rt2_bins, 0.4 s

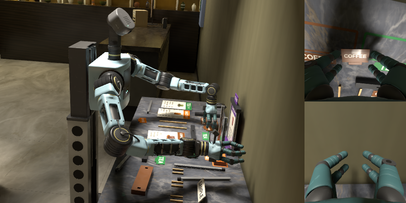R 649 -324 161, 100 -2 -3, -2 -100 1, 33, tips 18 -25 130, 19 25 131, -19 25 131, -19 -25 131. L 579 268 26, 0 0 -100, 15 -99 0, 64, tips 19 40 123, 19 -40 124, -19 -40 124, -19 40 124. Base. Camera 367 -1510 782, -7 94 -34, 99 10 5

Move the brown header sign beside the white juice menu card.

0 128 128 128 128 128 128 179 128 128 128 128 128 128 128 128 128 128 128 128 128 128 118 128 129 128 133 128 123 123 128 133 123 128 134 122 128 123 123 128 128 128
